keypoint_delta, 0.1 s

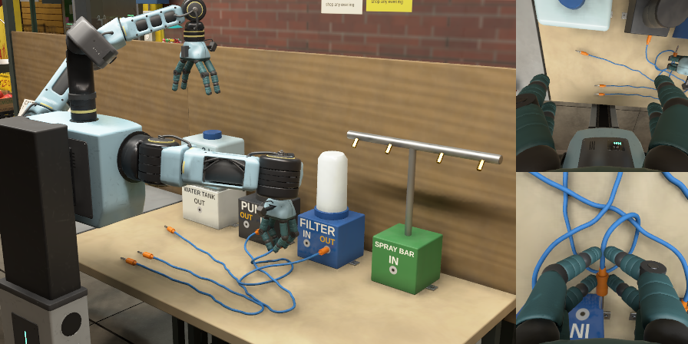R 47 668 1655, -5 100 -3, -79 -2 61, 1, tips 18 -8 132, 19 10 132, -19 12 129, -19 -12 129. L -182 279 1904, 0 100 0, 79 0 -61, 112, tips 19 66 131, 19 -66 131, -19 -66 131, -19 66 131. Base. Camera 735, 0 27 96, 100 1 0

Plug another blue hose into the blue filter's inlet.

R520512486497500500506500497t500539469i500450449m500455460r500544460 L501500501499501500499501500 B500500500
